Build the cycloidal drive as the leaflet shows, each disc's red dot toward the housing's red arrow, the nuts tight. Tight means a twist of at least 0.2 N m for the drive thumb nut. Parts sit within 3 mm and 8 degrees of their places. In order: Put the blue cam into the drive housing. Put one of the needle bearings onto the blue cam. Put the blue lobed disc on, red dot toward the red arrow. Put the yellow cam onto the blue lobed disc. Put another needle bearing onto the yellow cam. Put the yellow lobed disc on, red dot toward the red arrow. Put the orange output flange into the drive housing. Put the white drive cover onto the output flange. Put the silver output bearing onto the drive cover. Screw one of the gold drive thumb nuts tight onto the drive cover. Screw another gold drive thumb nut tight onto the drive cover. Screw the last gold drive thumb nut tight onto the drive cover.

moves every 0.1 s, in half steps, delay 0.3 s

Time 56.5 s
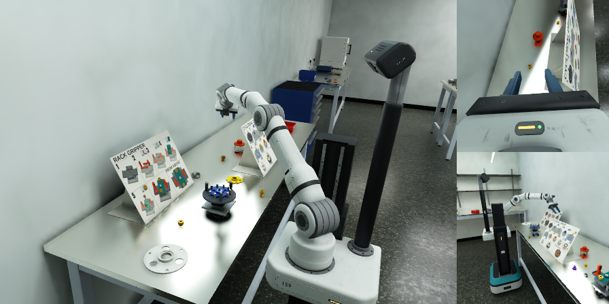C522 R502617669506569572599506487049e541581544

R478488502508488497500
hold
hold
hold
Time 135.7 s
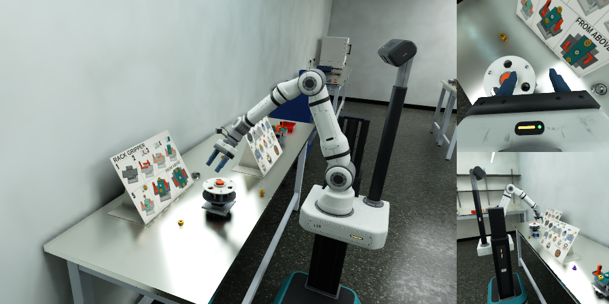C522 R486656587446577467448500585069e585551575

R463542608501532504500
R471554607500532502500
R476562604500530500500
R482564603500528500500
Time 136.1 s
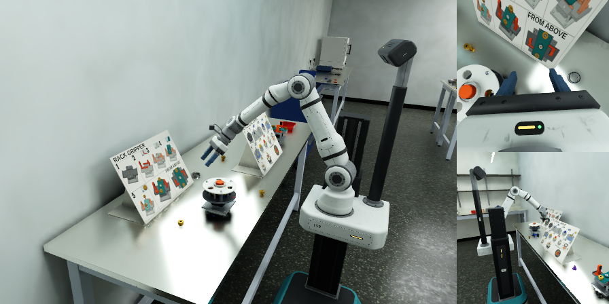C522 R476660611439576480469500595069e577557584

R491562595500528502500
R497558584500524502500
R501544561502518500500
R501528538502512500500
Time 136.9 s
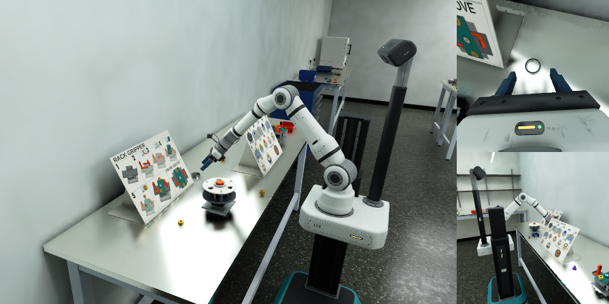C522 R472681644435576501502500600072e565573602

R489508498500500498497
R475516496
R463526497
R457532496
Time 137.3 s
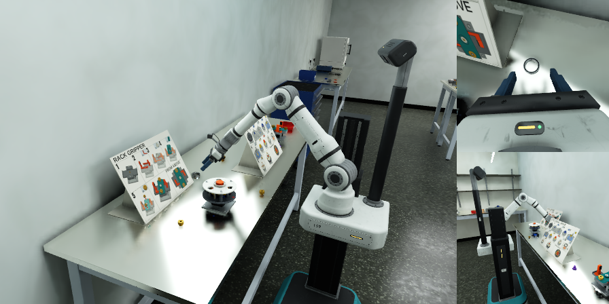C522 R472681645435576501502500600072e565574602

R463536497
R475534496
R490526500
R498516500
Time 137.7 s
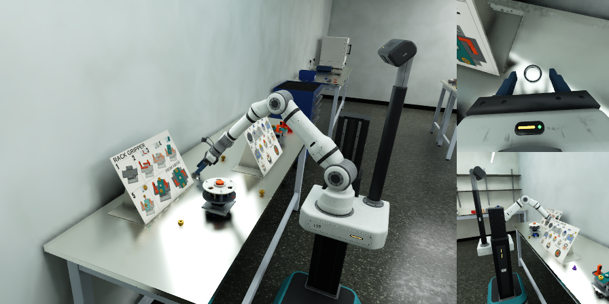C522 R464687644436577501502500600069e560579603

R500508500
R500502500
hold
R500500500500500500460
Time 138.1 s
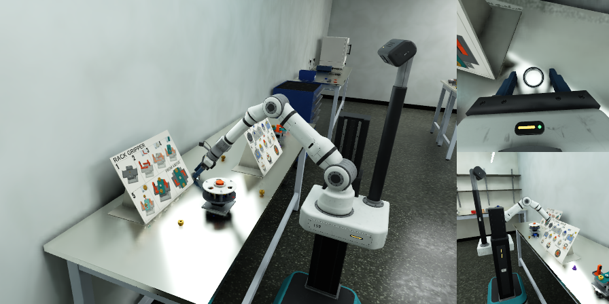C522 R462692644436577501502500600069e556584604

R500500500500500500460
R500500500500500500460
hold
R500498500500500500460
R500498500500500500460
R500498500500500500490
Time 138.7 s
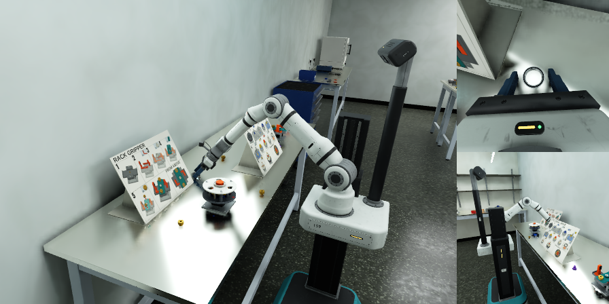C522 R462692644436577501502500600059e556584604

R500500500500500500490
R500500500500500500490
hold
hold
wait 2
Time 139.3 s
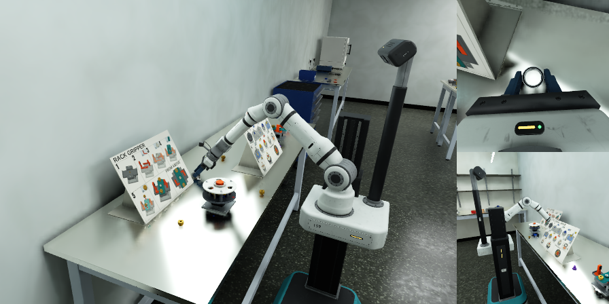C522 R462692644436577501502500600046e556584604

R500492500
R502482498
R506464487500498500500
R511448472500496500500
R522434451500494500500
R532426431500492500500
R542424417500492500500
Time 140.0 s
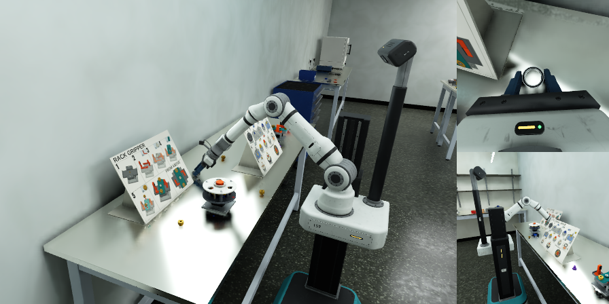C522 R462689643436577501501500600046e557581603

R551428410498490500500
R559434408498490498500
R564440407500488498500
R568446406500488500500
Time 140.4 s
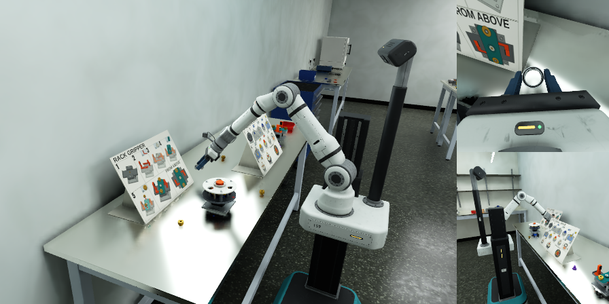C522 R468674629436577498496499600046e566568593

R568452404500488500500
R561460398498486498500
R551470391498484498500
R538482385500480500500
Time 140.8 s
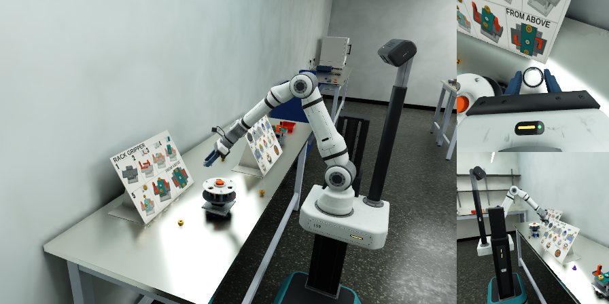C522 R481660610436576493489499599046e581554581

R530492383500478500500
R523504400498482498500
R519514423498486498500
R512518455
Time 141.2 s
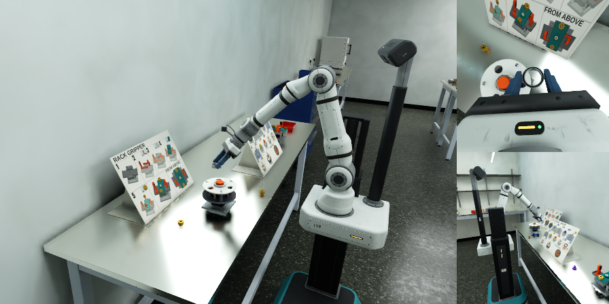C522 R492654587437576486478499598046e594547570

R506518479500496500500
R503512493
hold
hold
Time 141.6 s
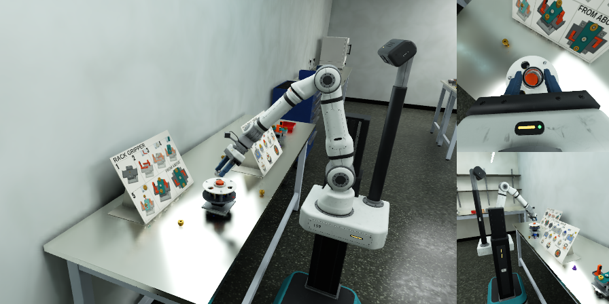C522 R496656571439577480468500595046e597546565

hold
R500512500
R500524498
R500528498
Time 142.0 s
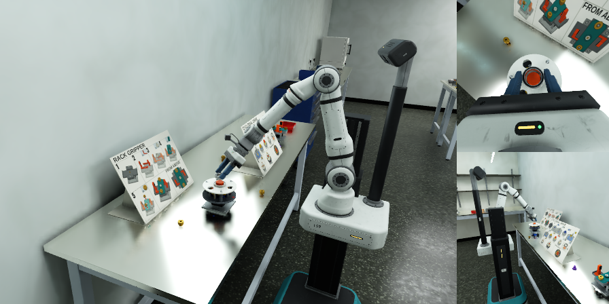C522 R497657570439577479467500595046e596546565

R500528500
R500526500
R500524500
R500514500
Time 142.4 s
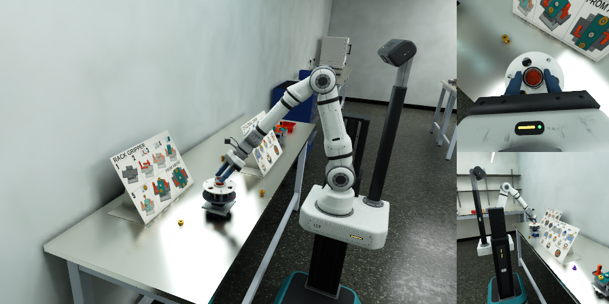C522 R496662570439577479467500595046e593547566

R502510500
hold
hold
R500504500500500500500
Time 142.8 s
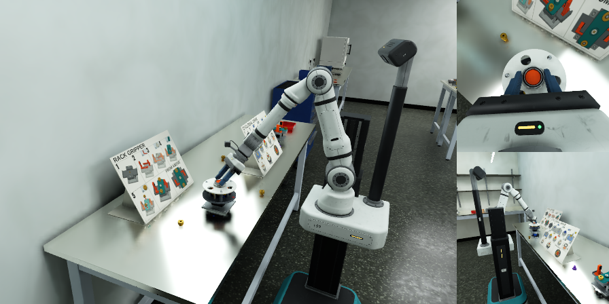C522 R496665570439576479468501595046e590548567

R500500500500500500514
hold
hold
hold
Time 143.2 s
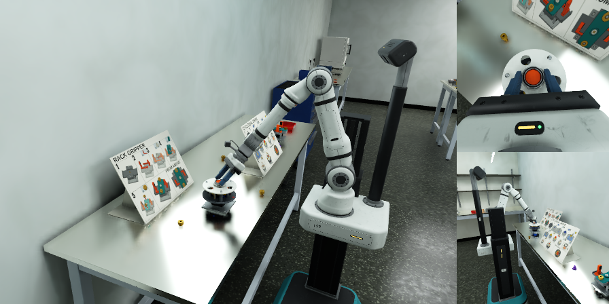C522 R496665570438575478468501595046e590549567

hold
hold
R500492500
R496484501
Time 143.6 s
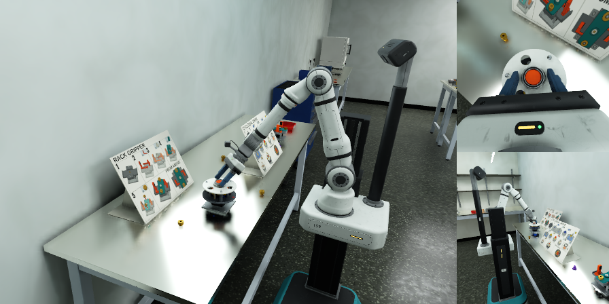C522 R496665570438576478468501595060e590549567

R484474503500508500500
R467468508498518500500
R442468517494532503500
R423470522489544504500
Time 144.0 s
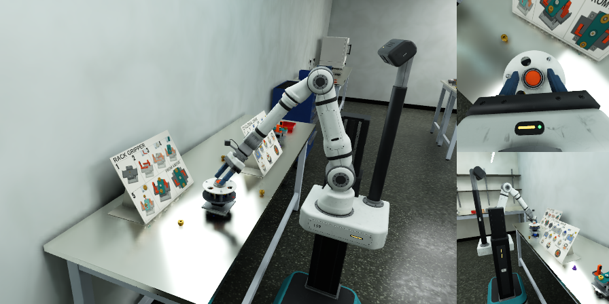C522 R496663570438576479468501595060e591548567

R416476521485550505500
R420480519485552507500
R430486515485552507500
R437488511485550505497
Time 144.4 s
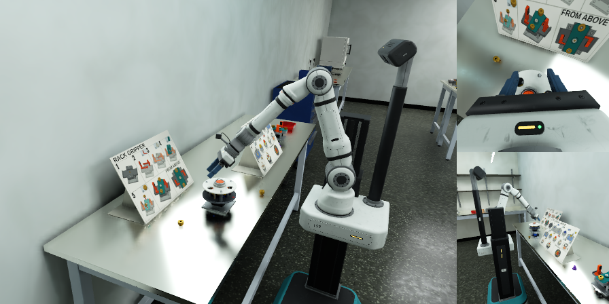C522 R483656574433574491494506600060e589549565

R442492506482550503500
R446494504480550504495
R449498497478554504500
R452502490474560505500
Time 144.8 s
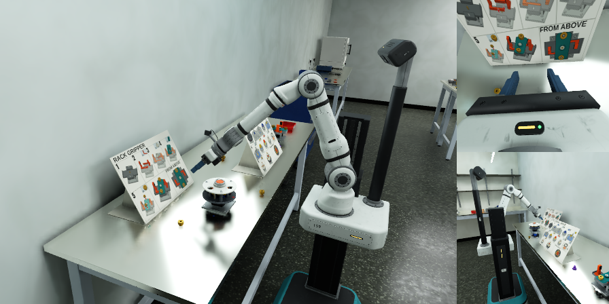C522 R468654577431572509530518594060e581552564

R457508477470566503500
R465516466468568502497
R475526452467568498500
R485536440466568492500
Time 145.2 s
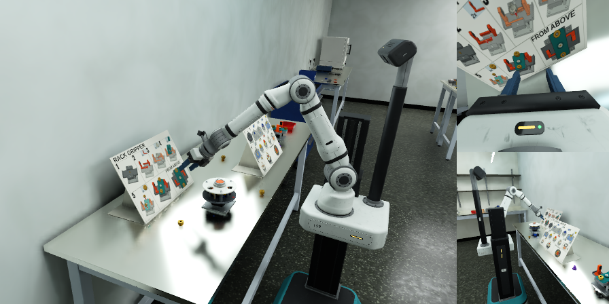C522 R457655576436573524564533569055e572557560

R499550427465564484500
R509564417461558477497
R519572403460550471500
R523572392457542465500
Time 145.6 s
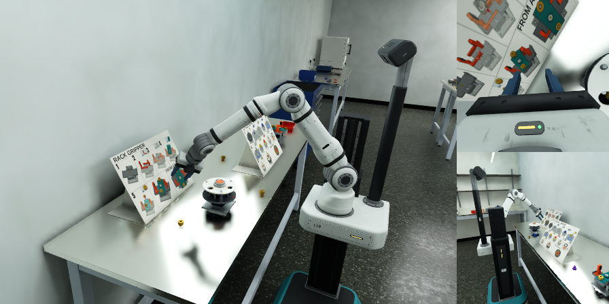C522 R453661565454582534589542519052e561564553

R524560388457530465500
R522546396462522470500
R518530421472514479500
R511516449481508485500
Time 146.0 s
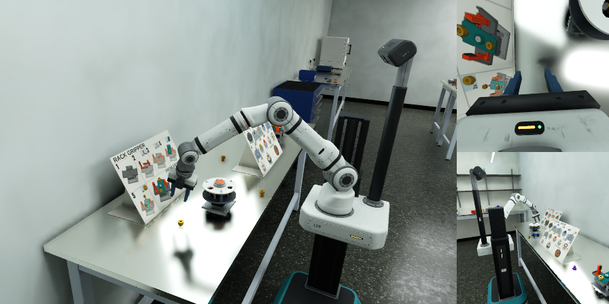C522 R457676543485597518595520476049e549576547

R504506477
R501502494496502499500
R500498500498500500500
hold
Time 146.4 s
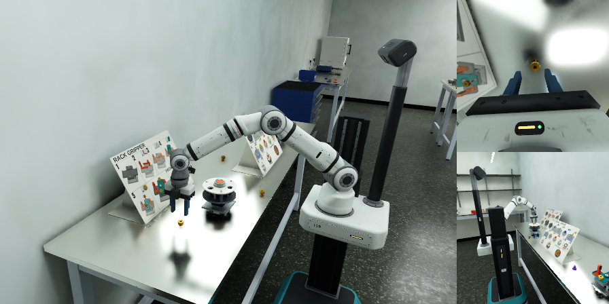C522 R460681528500600501594500465049e543584543

hold
R502518502
R502536502500500500496
R502548502
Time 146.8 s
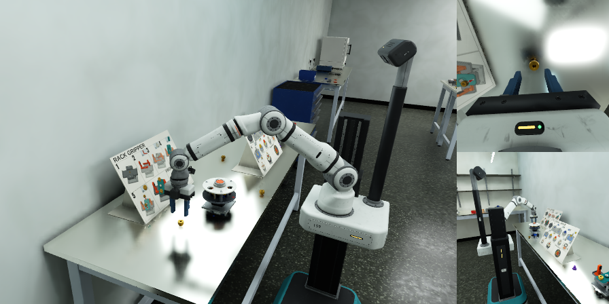C522 R460681528500600500594500465049e543584543

R502550500
R504542499
R502528500
R500512500
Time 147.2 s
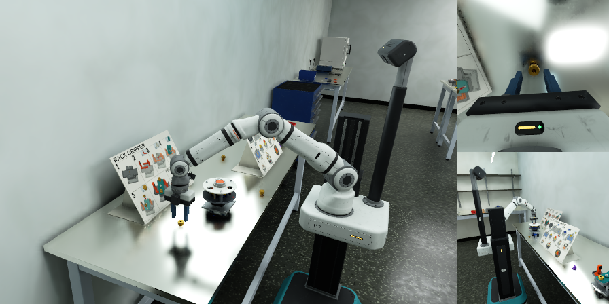C522 R460689528500600500594500465045e542586543

hold
hold
R500500500500500500460
R500500500500500500460
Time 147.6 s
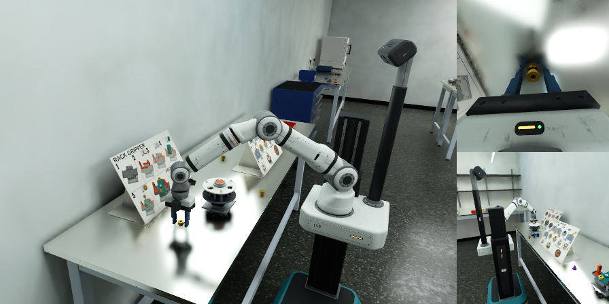C522 R460694528500600500594500465045e540589543

R500500500500500500460
R500498500500500500460
R500498500500500500467
hold
hold
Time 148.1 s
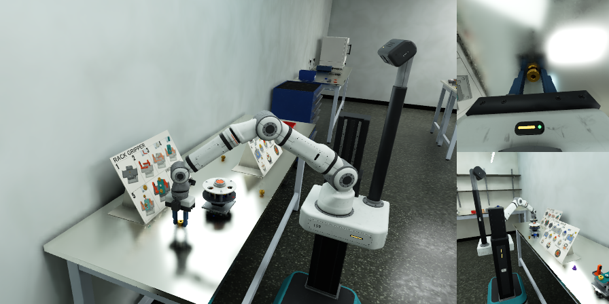C522 R460694528500600500594500465029e540589543

hold
R500492502
R500482502500498502500
R498462511499492508500
R496442521499482514500
R495418540500468524500
